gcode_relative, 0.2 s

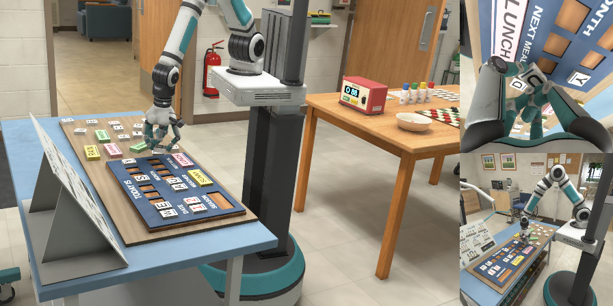R 452 243 79, 6 -7 -100, 90 -42 9, 35, tips 0 -37 146, -20 7 93, 11 16 148, -11 17 148, 13 4 122. Base. Camera 769 1767 684, -33 -87 -37, -94 33 7

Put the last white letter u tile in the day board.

G91 G1 X5.5 Y51.2 Z-0.1 A-1.2 B0.8 C14.9 S20.7
